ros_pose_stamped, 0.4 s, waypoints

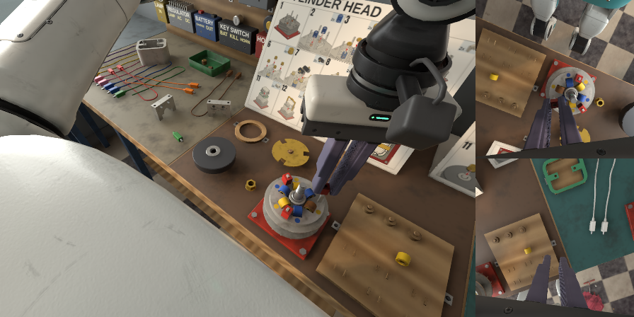R 360 -184 992, 0 0 -100, -52 -86 0, 16. L 357 50 971, 1 0 -100, -49 87 0, 13. Base. Camera 130 47 1254, 50 39 -77, 61 -79 0
right_pose: {position: {x: 0.3602, y: -0.1841, z: 0.9919}, orientation: {x: 0.963, y: -0.268, z: -0.001, w: 0.000}}
right_gripper: {position: 0.0161}
left_pose: {position: {x: 0.3572, y: 0.0504, z: 0.9710}, orientation: {x: -0.255, y: 0.967, z: -0.001, w: 0.002}}
left_gripper: {position: 0.0134}
base: {forward: 0.0000, left: 0.0000, turn_left: 0.000}

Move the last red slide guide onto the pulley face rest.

right_pose: {position: {x: 0.3602, y: -0.1838, z: 0.9920}, orientation: {x: 0.963, y: -0.268, z: -0.001, w: 0.000}}
left_pose: {position: {x: 0.4349, y: 0.1899, z: 0.9508}, orientation: {x: -0.340, y: 0.941, z: 0.000, w: 0.002}}
left_gripper: {position: 0.0095}
